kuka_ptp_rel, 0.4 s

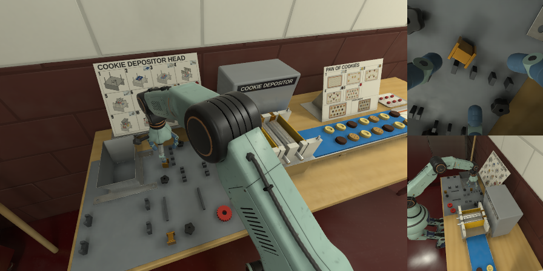R joints -20 40 66 -4 64 31, 567 208 866, 0 0 -100, 99 -17 0, 76, tips 0 -46 147, 39 23 147, -40 23 147. Torso joints 184. Base. Camera 56 187 1437, 68 -21 -70, -29 -96 0

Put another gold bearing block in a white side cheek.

PTP_REL {A1 -0.27, A2 1.71, A3 -0.75, A4 -0.22, A5 -0.65, A6 -2.32}
GRIP(76.0)
